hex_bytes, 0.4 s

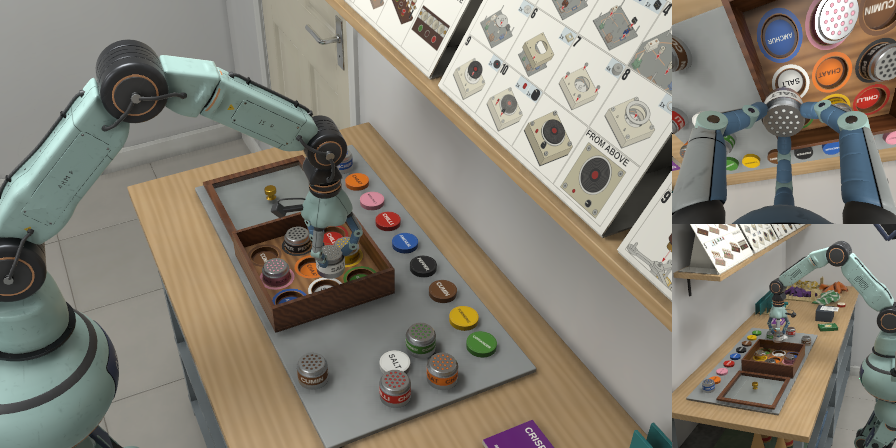R -61 1049 1230, 0 100 0, 37 0 93, 43, tips 0 -30 146, 25 14 146, -26 15 146. Base. Camera 2052, -3 62 78, 100 5 0

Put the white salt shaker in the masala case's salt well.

8B884787F7FD8028F0CCC800800800800800800800800800800800800
